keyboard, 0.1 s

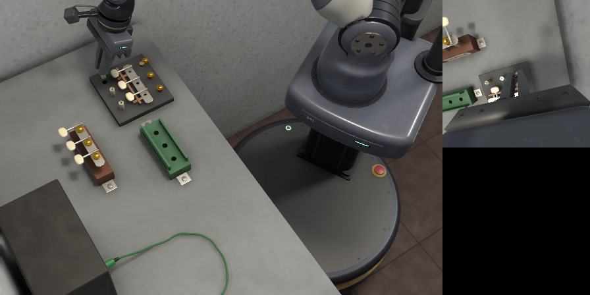R -219 1042 821, -27 95 -17, -54 0 84, 9. Camera 1116, 3 86 51, 100 -4 0

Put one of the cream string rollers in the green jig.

> d13 r6 s15 x2
